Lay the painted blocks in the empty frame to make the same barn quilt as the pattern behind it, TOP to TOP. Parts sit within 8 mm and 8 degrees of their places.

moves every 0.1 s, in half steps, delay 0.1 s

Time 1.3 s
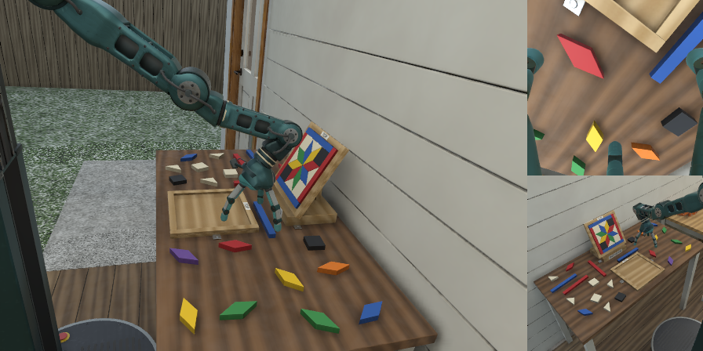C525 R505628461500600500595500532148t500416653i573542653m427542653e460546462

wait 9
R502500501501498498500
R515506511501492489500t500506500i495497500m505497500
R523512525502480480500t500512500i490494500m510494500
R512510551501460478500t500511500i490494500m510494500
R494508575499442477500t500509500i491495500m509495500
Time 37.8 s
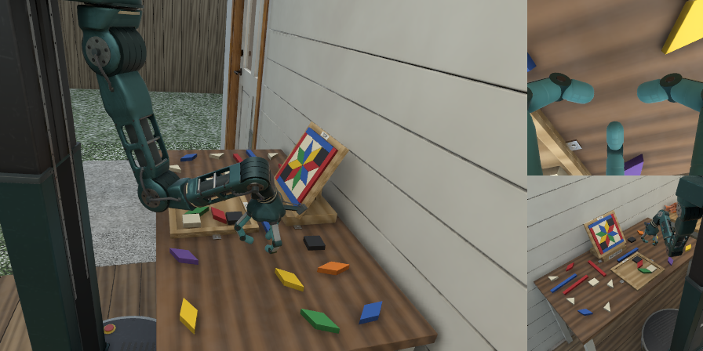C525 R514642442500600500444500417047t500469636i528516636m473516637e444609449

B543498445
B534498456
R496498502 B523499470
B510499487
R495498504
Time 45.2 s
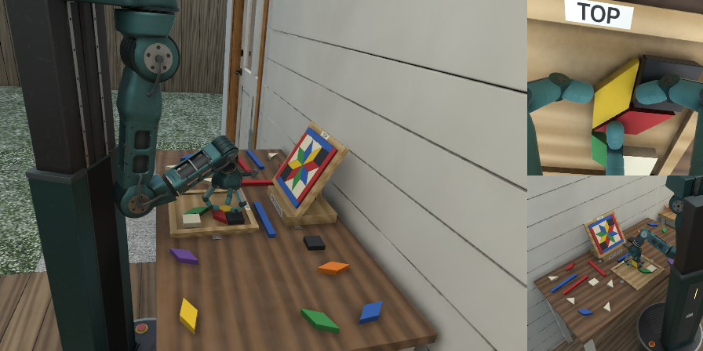C525 R482648498500600500487500401045t500468637i527515636m474515636e428612445

R492482486500506500500t500494507i508505511m488507512
R488466468500518500500t500491512i507504512m488507514
R506462437500544500500t500494509i506503509m491505511
R533470413500570500500t500497505m500500504
R560482403500584500500m503498500
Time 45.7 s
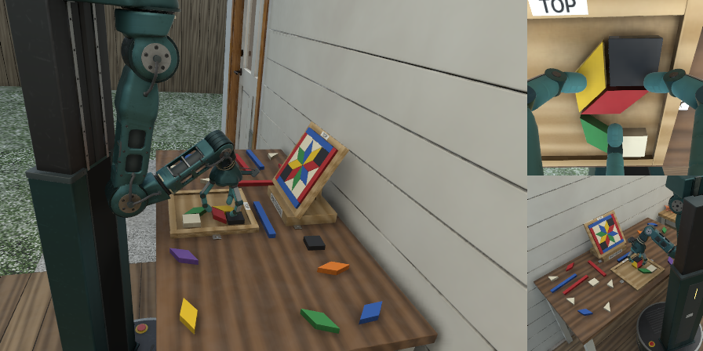C525 R484641486500600501459501409069t500459649i536521649m460523651e422611445

R580490408497586501500
R605498429497572501500t500499500m502499499
R621504454498550499500
R631506471498534499500
R634506480498524499500
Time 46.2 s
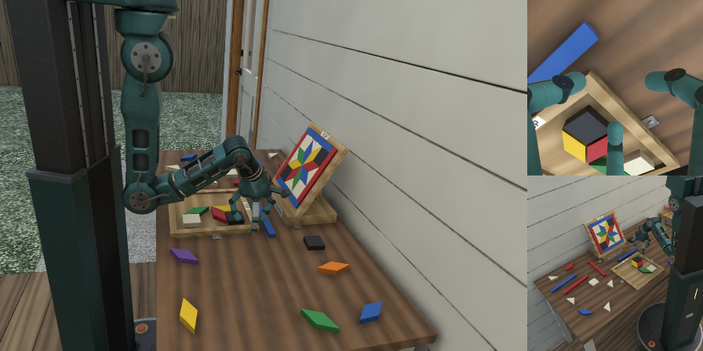C525 R507640470500600501418500443067t500459649i536521649m463521649e432613452

R632508486498516499500
R630508489499512497500
R623508494499510497500
R610506496499506497500
R580504497499504497500
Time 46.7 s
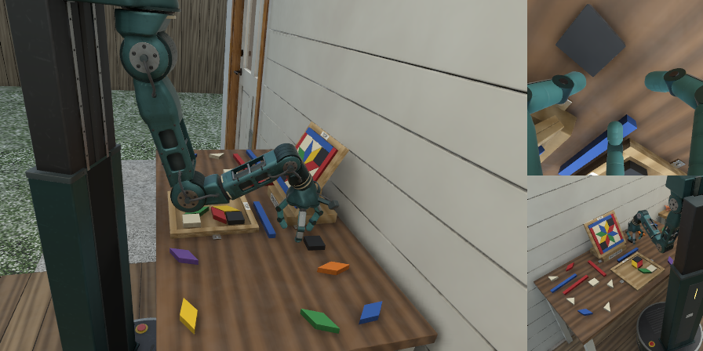C525 R540642467499600500411499455067t500459649i536521649m464521649e462610454

R551502499
R523502499
hold
hold
hold
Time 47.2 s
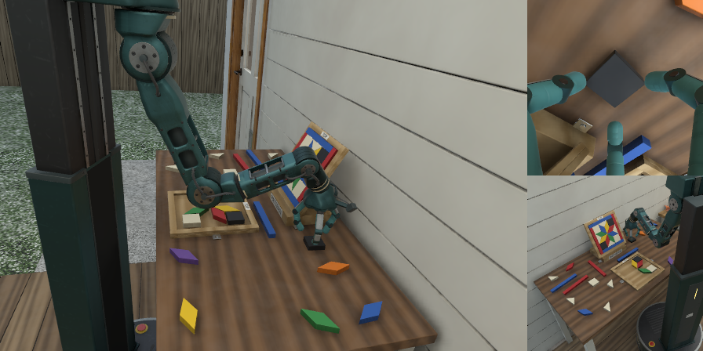C525 R550643466500600500410500456067t500459649i536521649m464521649e472607455

R499520502
R499538502t500502497i498499497m502499496
R497538501t500502500i496498499m504498499
R500526500500502500500t500501498i498499497m501499497
R500516500t500504494i496498493m504498493
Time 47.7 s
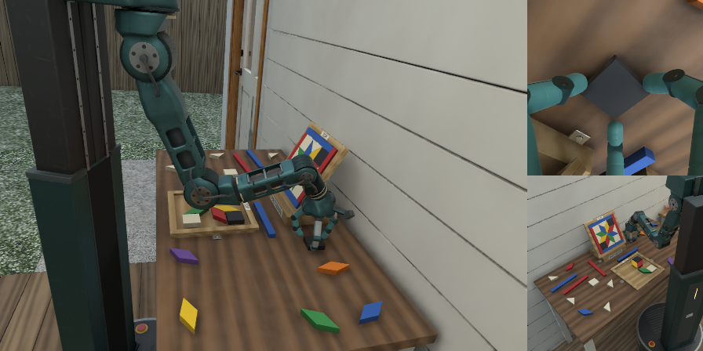C525 R549650467500600500410500456062t500460648i534519647m466519647e469608455

R500510500500500500500
Rt500504495i499499498m501499498
Rt500502502i497498502m503498502
Rt500504502i494496501m507496501
Rt500505502i491495499m510494499
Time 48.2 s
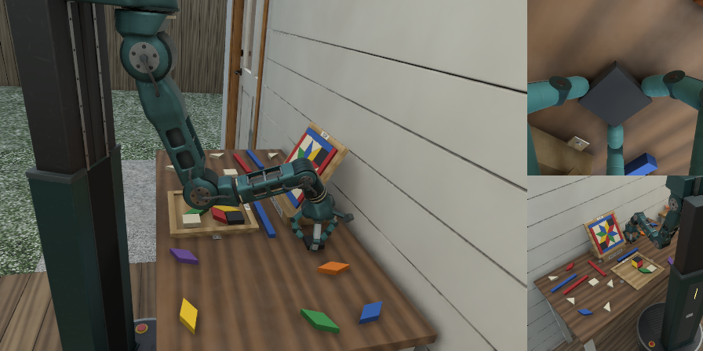C525 R549651467500600500410500456059t500462644i532519643m467519644e469608455

Rt500506499
hold
R500498500t500506498
R500488500
R497472501
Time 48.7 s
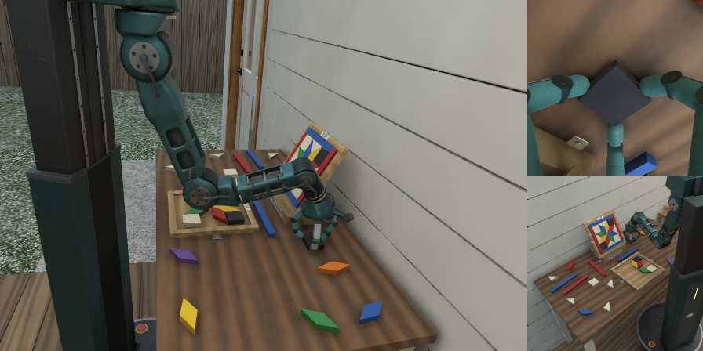C525 R549650467500600500410500456057t500463646i531518644m468519645e469608455

R484458500
R461450501500498500500
R419464500500496500500
R384484501500494500500
R366494502499492502500
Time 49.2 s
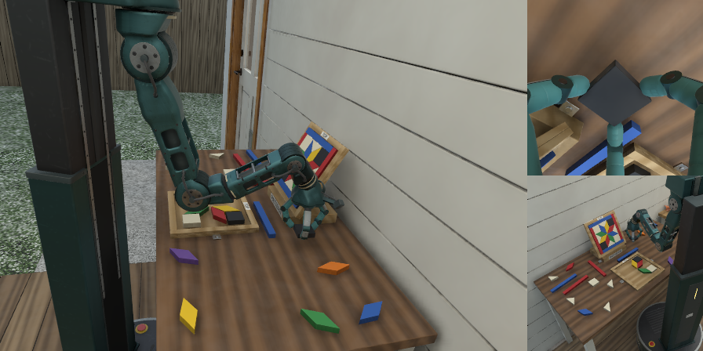C525 R538641467501600500411501454057t500463646i531518644m468519645e464610455

R363494502499492502500
R365496506499488502500
R370496511501482503500
R381494527501468503500
R397494547499448502500
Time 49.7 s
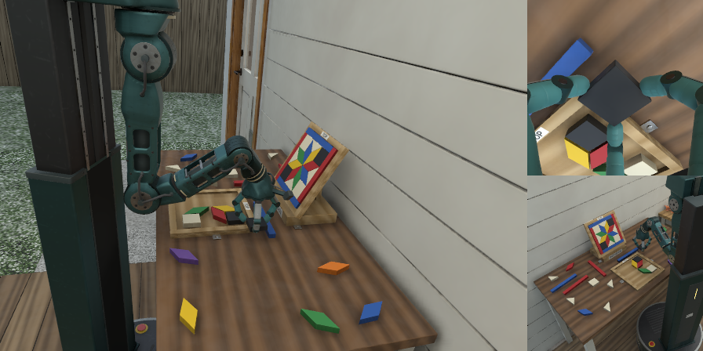C525 R503639469501600500417500444057t500463646i531518644m468519645e433613452

R415496571499424502500
R427498587501408503500
R425500595501402503500
R412502593501404503500
R398502587502412501500
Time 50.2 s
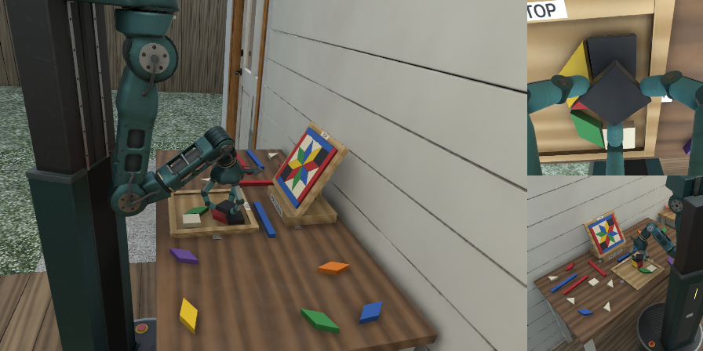C525 R481638489501600499476499403057t500463646i531518644m468519645e424612446

R387502576502422501500
R380506561501428503500i492497498
R381510547502434504500i492497498
R408518535502446504500i492497498
R445524528501460503500i492497498
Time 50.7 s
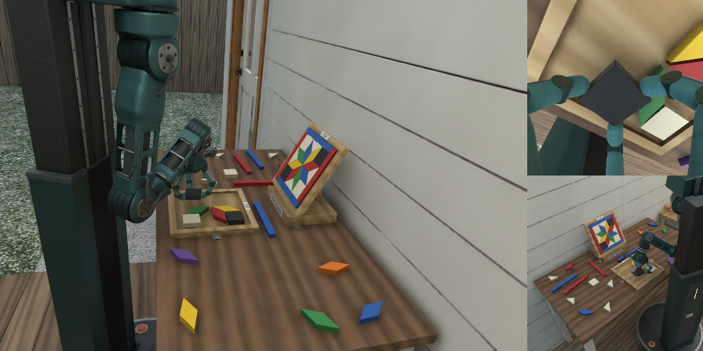C525 R450640505501600499544499410057t500463646i531518644m468519645e431611437

R483520530501480503500i492497498
R506510529i492497498
R511502520i492497498
Ri492497498
R502500501i492497498
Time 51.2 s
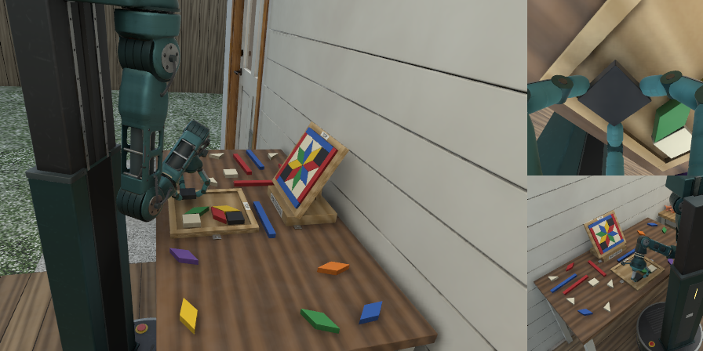C525 R449643511500600499552500415057t500463646i531518644m468519645e434612441

Ri492497498
R500502500i492497498
R498516499i492497498
R499530497t500505499i494498499m507496498
R499528497t500502500i498499500m502499500
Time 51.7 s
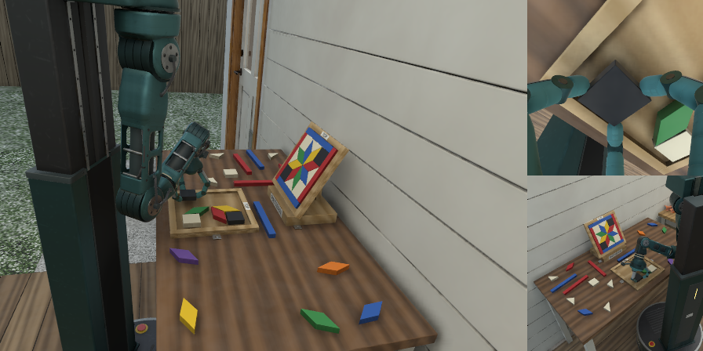C525 R449645511500600499552500415057t500463646i531518645m468519645e434612440

R501516498t500499501i500500501m500500501
Rt500499502i501501502m499501502
R500496500t500499502i502501503m499501503
R500492500t500499503i502501504m499501504
R500488500t500498502i501500502
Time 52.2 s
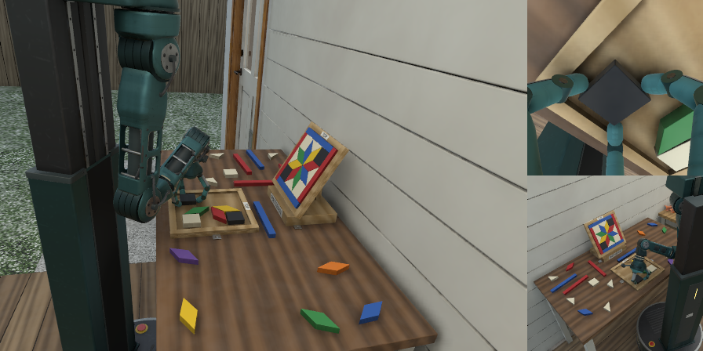C525 R449648510500600500552500415062t500461648i533519648m465520648e433612439

R500484500i501500501m500500501
R500482500t500498500i501501500m499500499
R500482500
R500482500m499501500
R500488500i501501500
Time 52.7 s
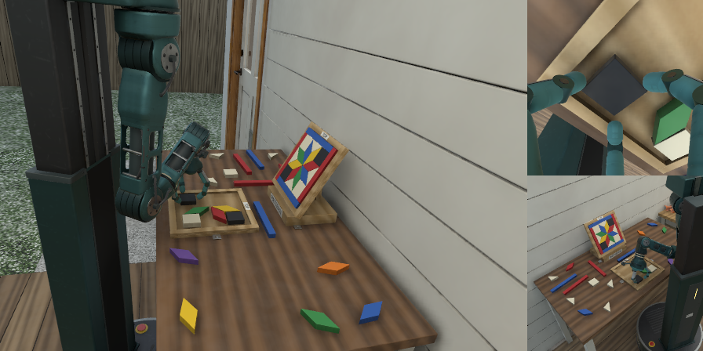C525 R449644510500600500552500415065t500458650i535520649m465520649e434612440

hold
hold
hold
R507486516500502500500
R518472538
R534472570500504500500
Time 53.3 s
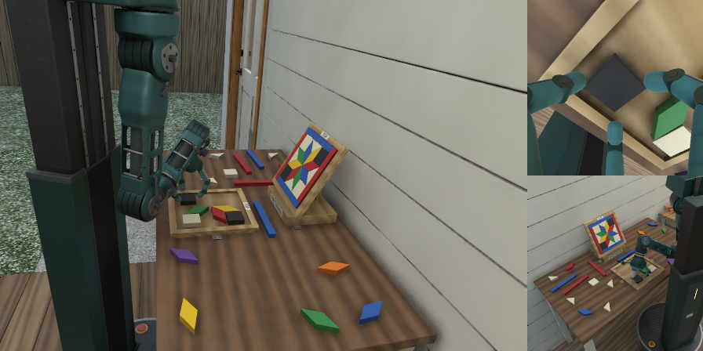C525 R450642511500600500552500414067t500458650i536521649m464521649e435612442

R546482597500504500500
R554490611500504500500
R555494614
R556498612
R554504611
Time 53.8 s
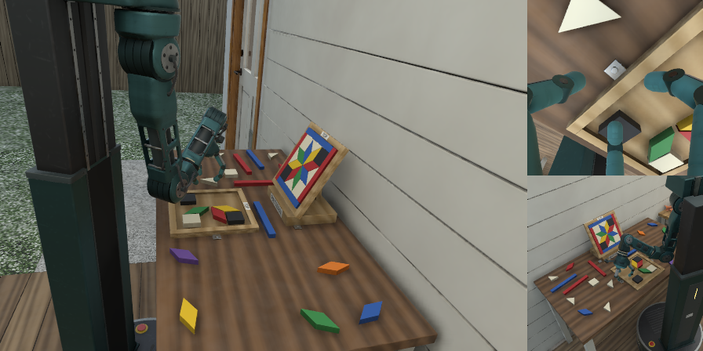C525 R461637535500600499549499413067t500458650i536521649m464521649e446612468

R554510611503498499500
R554516611
R552520603503498499500
R544520592503496499500
R533516567
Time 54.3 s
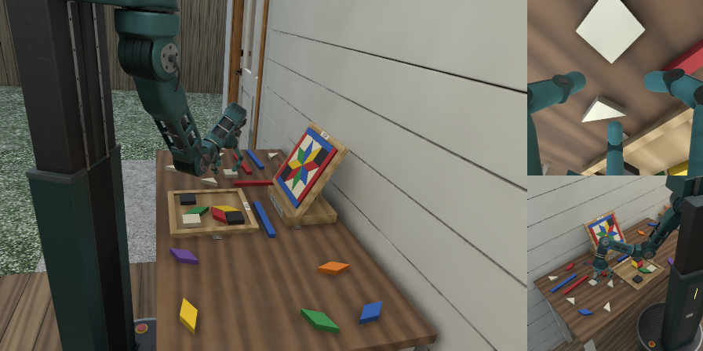C525 R475640564499600499550500413067t500458650i536521649m464521649e458602492

R520510541
R509506517
hold
hold
hold
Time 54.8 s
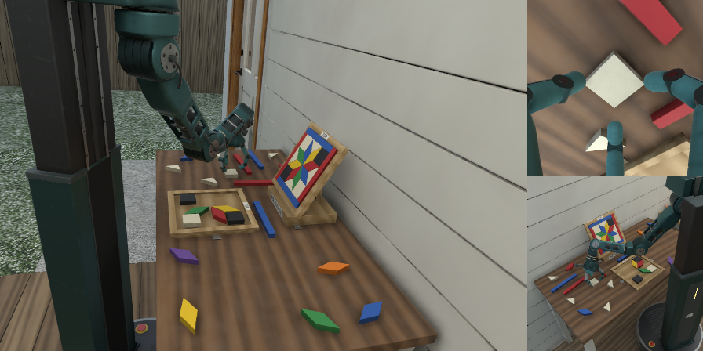C525 R480642574500600500551500414067t500458650i536521649m464521649e462595500

hold
R499522502
R499540502498500499500t500502497i498499497m502499497
R498540499t500502499i497498499m503498499
R500526500t500505499i493496498m507496498
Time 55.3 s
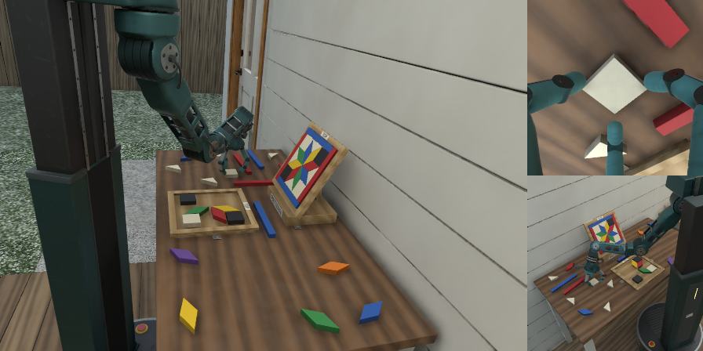C525 R480647574500600500551500414065t500459649i535520649m464521649e461596500

R500516500t500503496i497498494m503498494
R500510500t500503494i501500498m499500498
Rt500500501i500500501m501500501
Rt500502503i496498502m505497502
Rt500504502i491495499m510494499
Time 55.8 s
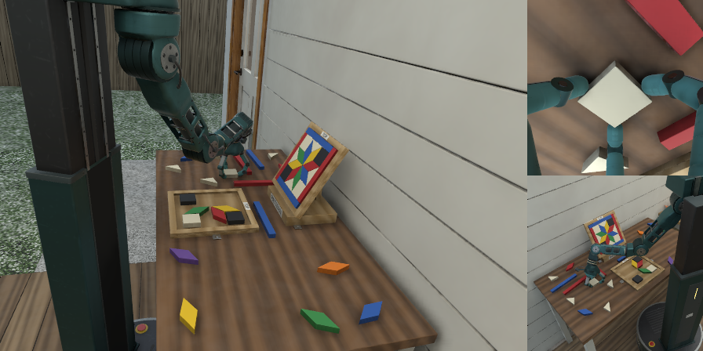C525 R480651575500600500551499414060t500462645i533519645m466520646e461596500

Rt500506500m509495498
Rt500507497i492495496m509495496
hold
R501502498
R501488498
R500472496
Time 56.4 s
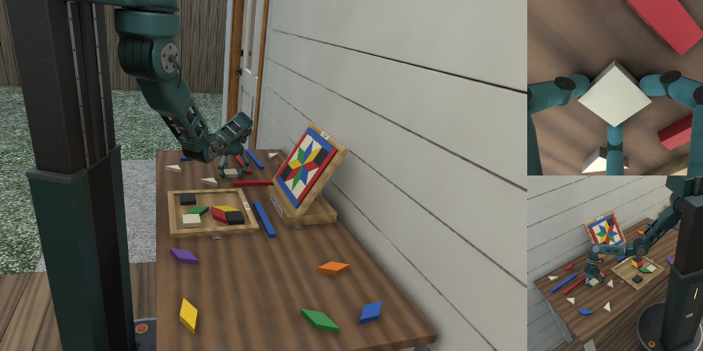C525 R480651575500600500551500414057t500463647i531518646m468519646e461596500

R500454484
R500444463500498500500
R501454429500496500500
R503472398500496500500
R504486380
